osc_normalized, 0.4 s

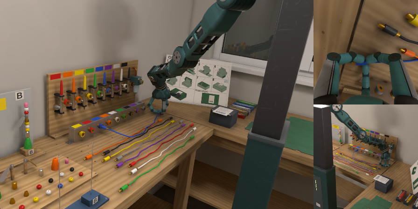R 456 -312 854, 0 0 -100, 18 98 0, 9, tips 0 -13 135, 8 5 135, -15 8 136. Base. Camera -167 1000 1403, 42 -85 -32, -88 -47 10

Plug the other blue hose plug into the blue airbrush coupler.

[0.011, 0.069, 0.276, -0.001, -0.001, 0.183, 1.00, 0.000, 0.006, 0.000, -0.014, -0.009, -0.011, 0.013, -0.007, -0.012, 0.000, 0.000, 0.000]
